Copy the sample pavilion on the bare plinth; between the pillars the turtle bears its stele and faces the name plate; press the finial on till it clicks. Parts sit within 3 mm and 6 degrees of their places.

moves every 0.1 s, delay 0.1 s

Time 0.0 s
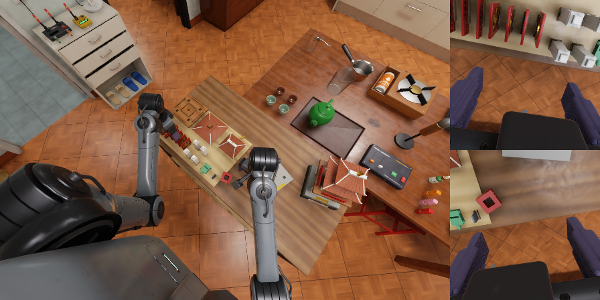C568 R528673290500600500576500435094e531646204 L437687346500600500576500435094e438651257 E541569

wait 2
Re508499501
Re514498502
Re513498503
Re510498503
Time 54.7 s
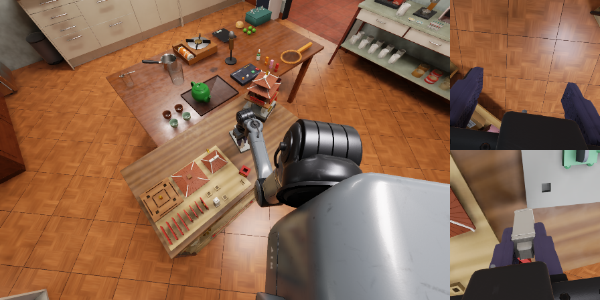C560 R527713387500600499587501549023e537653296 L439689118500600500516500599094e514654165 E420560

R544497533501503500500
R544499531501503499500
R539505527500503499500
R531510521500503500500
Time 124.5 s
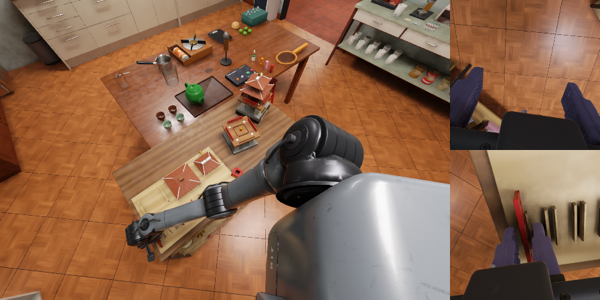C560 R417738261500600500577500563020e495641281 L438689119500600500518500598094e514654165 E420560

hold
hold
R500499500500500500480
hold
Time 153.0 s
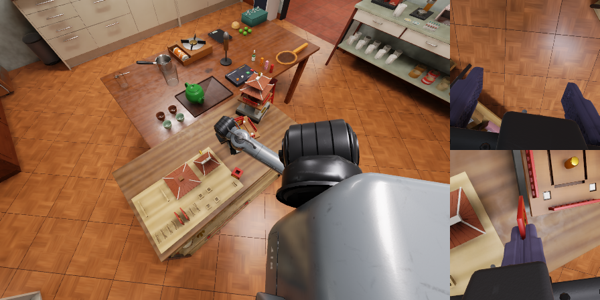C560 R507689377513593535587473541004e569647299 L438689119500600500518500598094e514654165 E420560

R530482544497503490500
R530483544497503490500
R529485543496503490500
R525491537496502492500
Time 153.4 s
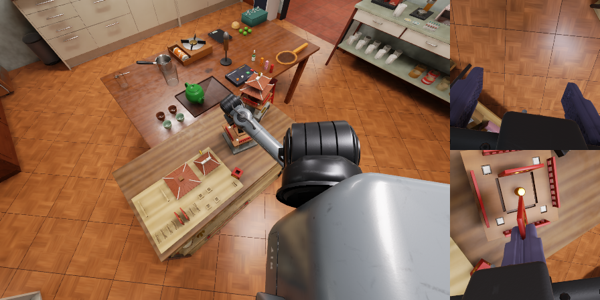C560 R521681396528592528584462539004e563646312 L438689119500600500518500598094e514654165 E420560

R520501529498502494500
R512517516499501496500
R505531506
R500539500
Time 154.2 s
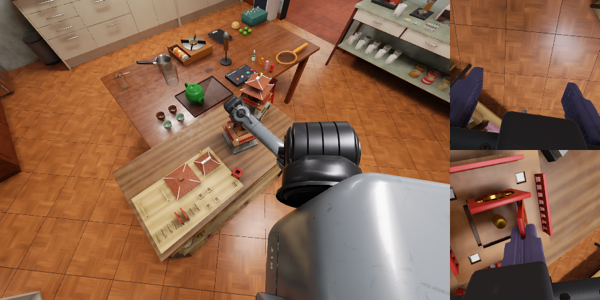C560 R527701405534590526582458539004e560645317 L438689119500600500518500598094e514654165 E420560

R500502500500500500500
hold
hold
R499502501
R498505502
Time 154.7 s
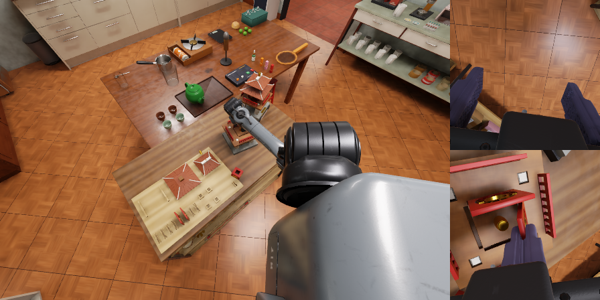C560 R526703405534590526582458539004e560645317 L438689119500600500518500598094e514654165 E420560

R498505501
R499504500500500501500
R501501501497500507500
R504498503494500513500
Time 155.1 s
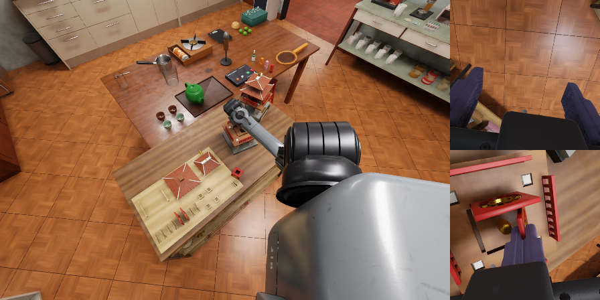C560 R526704405530592524584462539004e558646316 L438689119500600500518500598094e514654165 E420560

R506498503493500516500
R507499503492500516500
R508500502492500516500
R508501501493500515500
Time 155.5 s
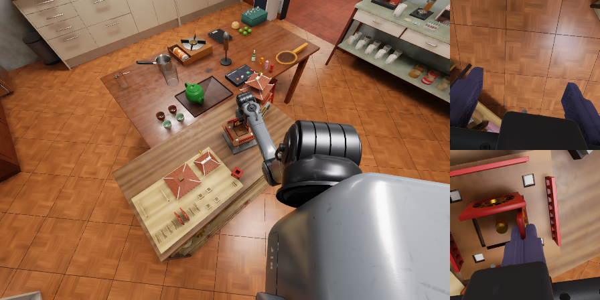C560 R530703407503599511590493543004e542650311 L438689119500600500518500598094e514654165 E420560

R505502500495500509500
R502502500496500503500
R501502501495501500500
R500502502495501498500
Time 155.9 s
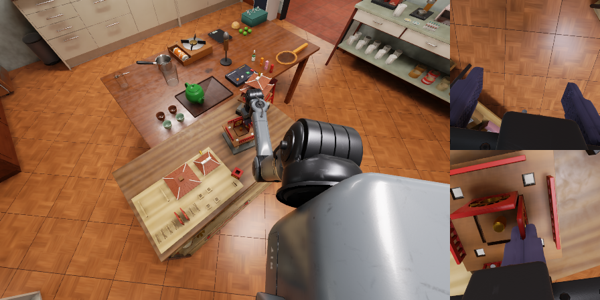C560 R531704407497600505591500542004e537649314 L438689119500600500518500598094e514654165 E420560

R499501503496500498500
R500501502497500498500
R500502502498500499500
R500503502
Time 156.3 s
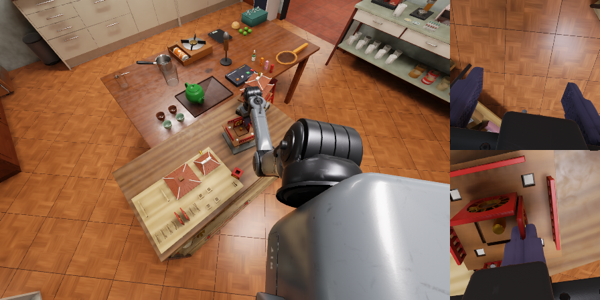C560 R531705408500600500591500542004e537647318 L438689119500600500518500598094e514654165 E420560

hold
hold
hold
R500500500500500500510
R500500500500500500506
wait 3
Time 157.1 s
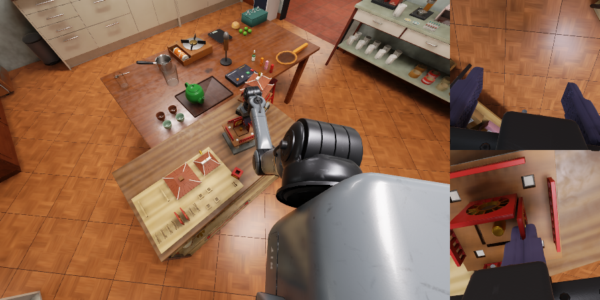C560 R530705408500600500591500542004e537647318 L438689119500600500518500598094e514654165 E420560

hold
hold
hold
hold
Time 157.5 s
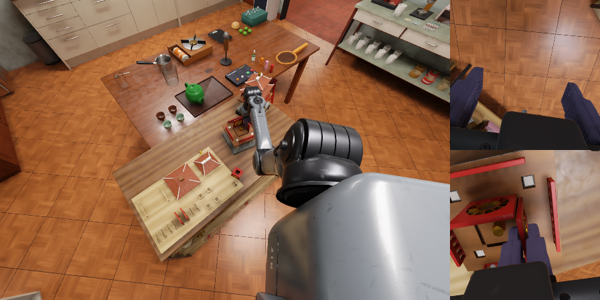C560 R530705408500600500591500542009e537647318 L438689119500600500518500598094e514654165 E420560

hold
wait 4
R500488500500500500513
R500475499
R495472494501500500500e500503492
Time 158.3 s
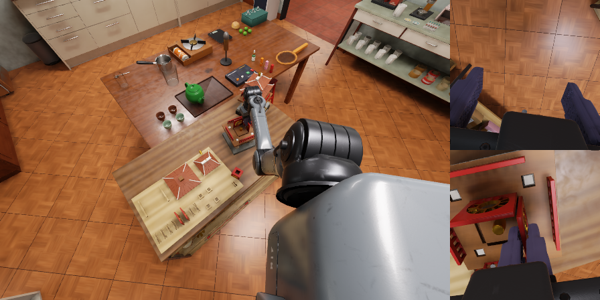C560 R531700408500600500591500542009e537647318 L438689119500600500518500598094e514654165 E420560

R489477485502499501500e501506484
R479487471502498502500
R473496461503498502500
R470504455503498502500
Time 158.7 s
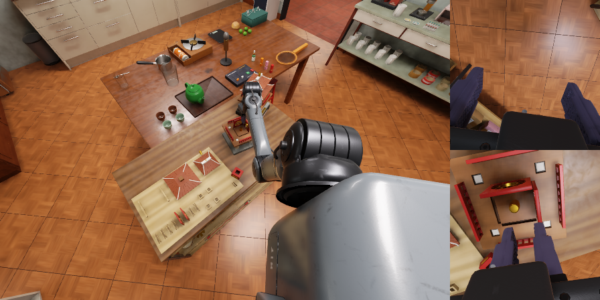C560 R522693397497600504590501544022e537651306 L438689119500600500518500598094e514654165 E420560

R469508454502497502500
R469509455502497502500
R469509456502497502500
R470509456
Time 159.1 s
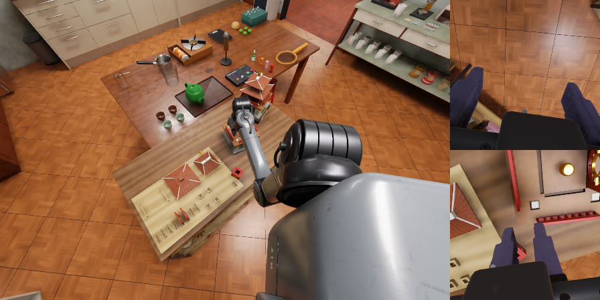C560 R508697377494600508588501548022e538654287 L438689119500600500518500598094e514654165 E420560

R470509456500498500500
R470509456500497500500
R470509455500497501500
R470509455500497501500
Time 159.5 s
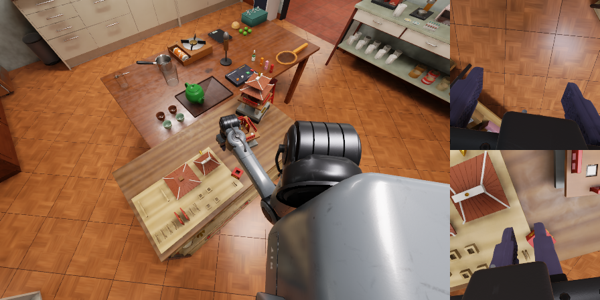C560 R497700359494599508586501551022e547653276 L438689119500600500518500598094e514654165 E420560

R469508456500497500500
R469508456499497499500
R470509456
R470509456499498500500
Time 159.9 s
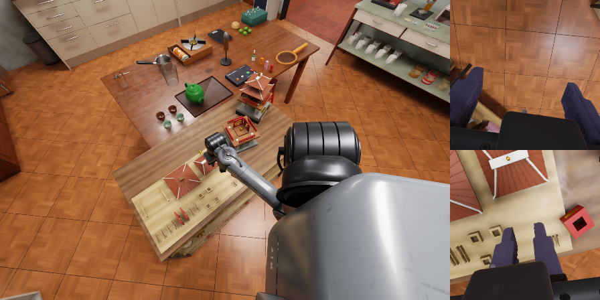C560 R483704339495600508584500555022e556652278 L438689119500600500518500598094e514654165 E420560

R470509455498497499500
R470508455498497499500
R470508456498497499500
R470508456497497498500
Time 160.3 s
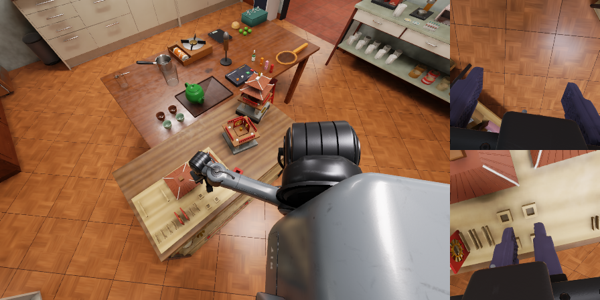C560 R468708316496600505581500558022e556652285 L438689119500600500518500598094e514654165 E420560

R469508455497497498500
R469509455498497499500
R471510457498497499500
R475514462498498499500
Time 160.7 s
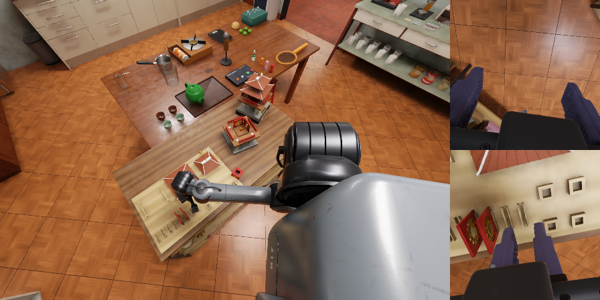C560 R457712298499600503579499561022e545654288 L438689119500600500518500598094e514654165 E420560

R480517470498498499500
R489518483
R496515494499500500500
R500509499
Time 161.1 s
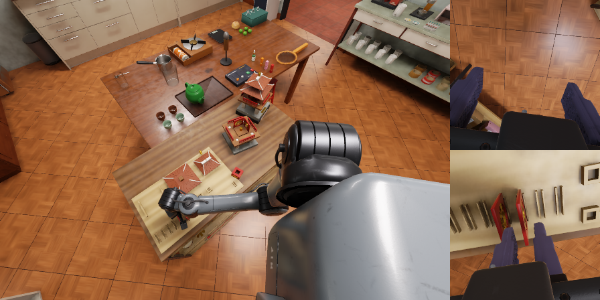C560 R449719287500600501578499563022e538654284 L438689119500600500518500598094e514654165 E420560

hold
hold
hold
R500509500
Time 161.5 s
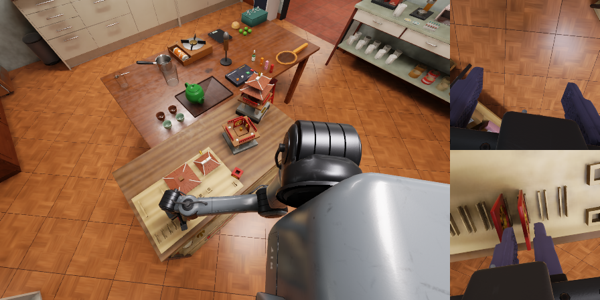C560 R449721287500600500578500563022e538654284 L438689119500600500518500598094e514654165 E420560

R499518500
R499519500
R499514500
R500507500
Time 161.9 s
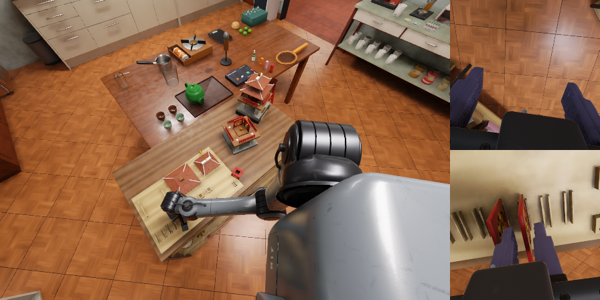C560 R449728287500600500578500563022e537654282 L438689119500600500518500598094e514654165 E420560

R501502500
hold
hold
R500500500500500500478
hold
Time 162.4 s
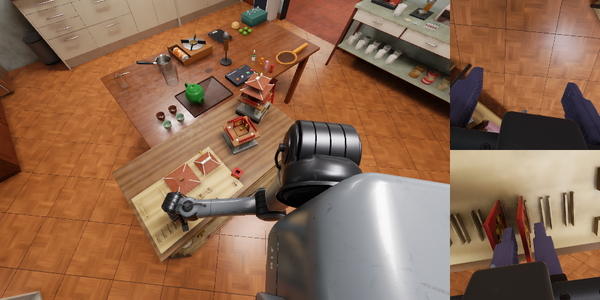C560 R449729287500600500578500563022e537654282 L438689119500600500518500598094e514654165 E420560

hold
hold
hold
hold
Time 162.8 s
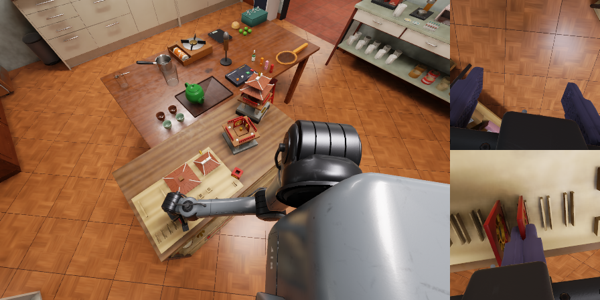C560 R449729287500600500578500563004e537654282 L438689119500600500518500598094e514654165 E420560

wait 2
R500489500
R500479502
R505478512502500500500
R511480522503501500500
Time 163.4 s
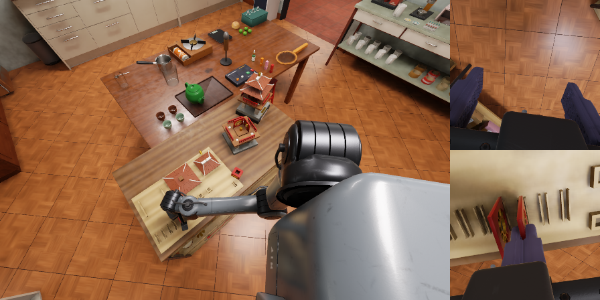C560 R450722289500600501578499563004e539654285 L438689119500600500518500598094e514654165 E420560

R517483533504502500500
R522486542506503499500
R524488546506503499500
R524488546505503498500
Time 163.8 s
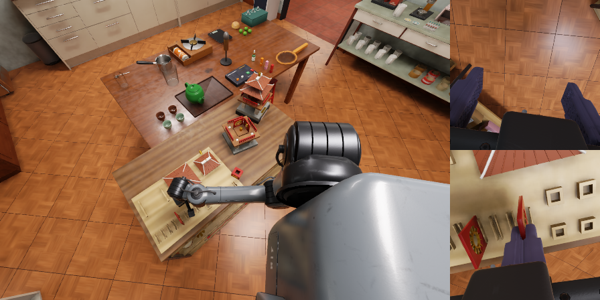C560 R459715307500600509580494560004e548653293 L438689119500600500518500598094e514654165 E420560

R524488545505503498500
R524488546505503497500
R524488546505503497500
R524488545504503497500
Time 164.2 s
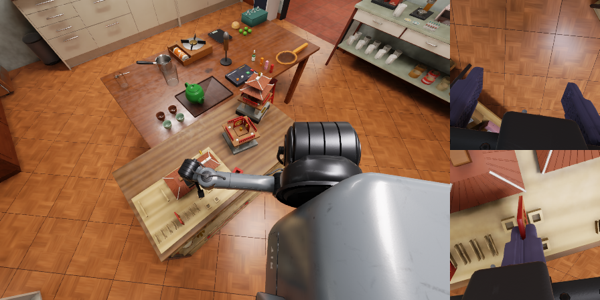C560 R470709327505599516582487555004e555651299 L438689119500600500518500598094e514654165 E420560

R525489545503503496500
R525488545503503496500
R524487545504504495500
R524488545504504495500
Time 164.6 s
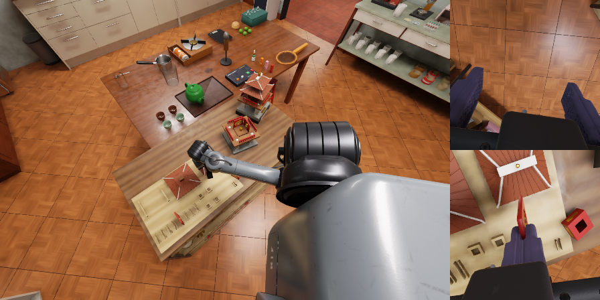C560 R481704347512597520584480550004e558650303 L438689119500600500518500598094e514654165 E420560

R525488545503503495500
R525488545502503495500
R525488544502503494500
R525488544502503494500
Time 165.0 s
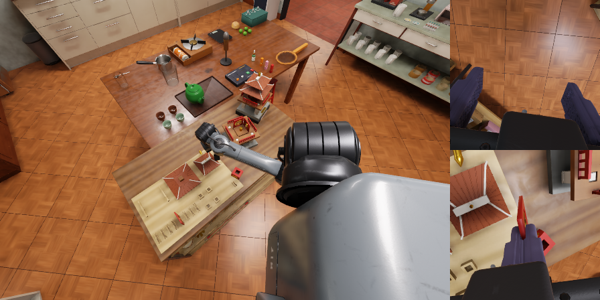C560 R492699367520595523584471545004e558648308 L438689119500600500518500598094e514654165 E420560

R525488545502502495500
R525489545503502494500
R525493544503503494500
R523498542502503495500
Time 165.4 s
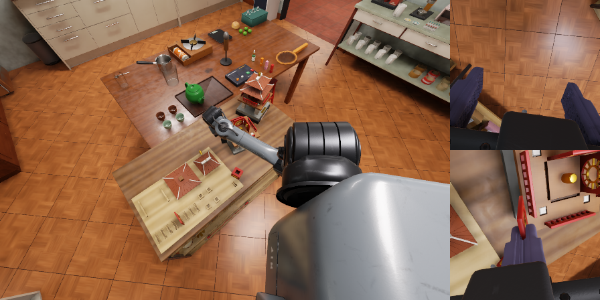C560 R505694390530592525583462540004e557646317 L438689119500600500518500598094e514654165 E420560

R517508531501502496500
R511517520501501497500
R506519509
R502515502
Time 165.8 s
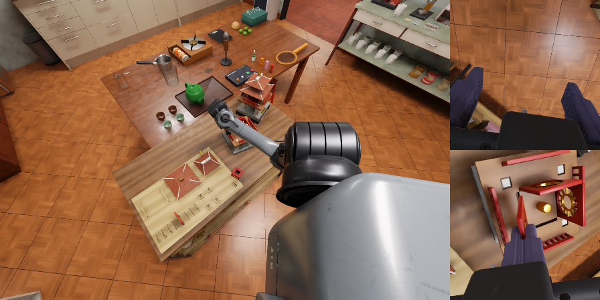C560 R509700398534591525582458538004e554645321 L438689119500600500518500598094e514654165 E420560

R500508500501500500500
R499503500
hold
hold
